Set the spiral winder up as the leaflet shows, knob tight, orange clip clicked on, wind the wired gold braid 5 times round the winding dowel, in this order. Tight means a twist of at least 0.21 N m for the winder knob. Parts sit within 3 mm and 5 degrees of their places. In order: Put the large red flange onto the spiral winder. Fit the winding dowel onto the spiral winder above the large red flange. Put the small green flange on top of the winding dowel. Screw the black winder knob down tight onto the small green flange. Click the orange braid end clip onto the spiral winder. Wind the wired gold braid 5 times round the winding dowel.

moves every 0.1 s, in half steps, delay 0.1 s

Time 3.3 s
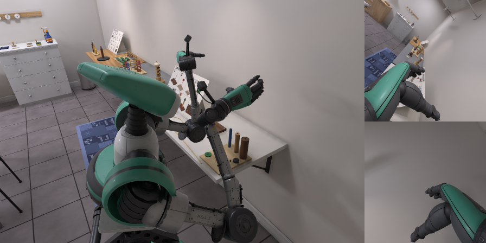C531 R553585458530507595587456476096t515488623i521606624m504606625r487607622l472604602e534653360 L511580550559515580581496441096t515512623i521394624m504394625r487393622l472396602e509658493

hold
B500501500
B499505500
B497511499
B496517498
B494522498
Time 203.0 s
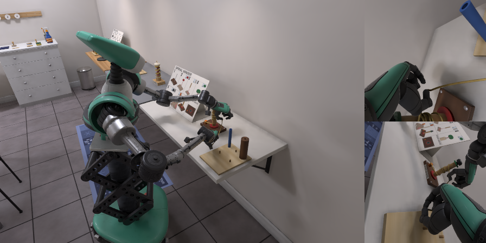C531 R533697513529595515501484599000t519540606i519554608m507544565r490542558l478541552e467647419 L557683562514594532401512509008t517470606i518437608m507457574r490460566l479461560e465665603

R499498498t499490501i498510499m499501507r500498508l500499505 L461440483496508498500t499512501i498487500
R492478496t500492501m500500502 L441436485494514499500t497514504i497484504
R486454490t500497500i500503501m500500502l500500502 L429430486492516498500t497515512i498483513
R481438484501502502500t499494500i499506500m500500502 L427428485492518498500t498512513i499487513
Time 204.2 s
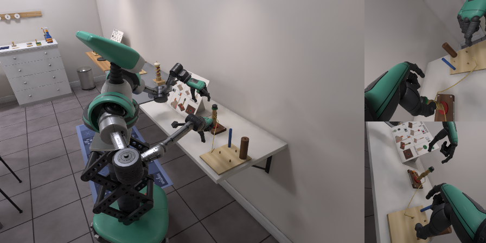C531 R521664494524595520522475594044t514507621i515588622m506543574r490540566l479539560e448630402 L521646553528596501416524548045t515494622i515412622m507457574r490460566l479461560e457664617

Rt501499500
R500500500
hold
L500498500
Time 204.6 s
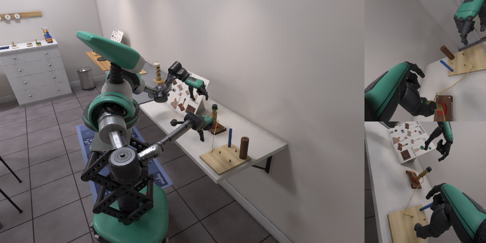C531 R521662494523595521523474594045t515506621i515588622m506543574r490540566l479539560e448630402 L520645553528596500417524549045t515494622i515412622m507457574r490460566l479461560e457664617

hold
L500498500
L500498500
hold
hold
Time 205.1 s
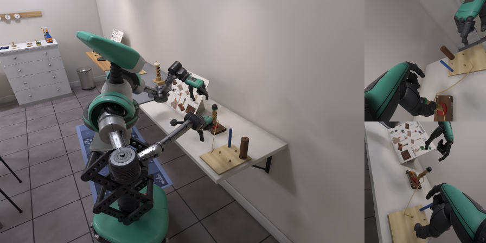C531 R521662494523595521523474594045t515506621i515588622m506543574r490540566l479539560e448630402 L520645553528596500416524549045t515494622i515412622m507457574r490460566l479461560e457664617

hold
hold
hold
hold
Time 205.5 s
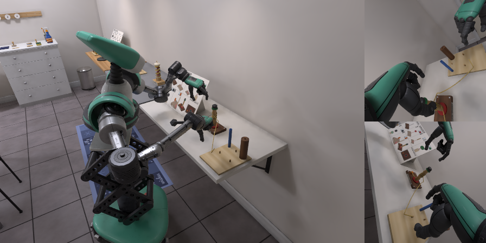C531 R521662494523595521523474594045t515506621i515588622m506543574r490540566l479539560e448630402 L520645553528596500416524549045t515494622i515412622m507457574r490460566l479461560e457664617

done
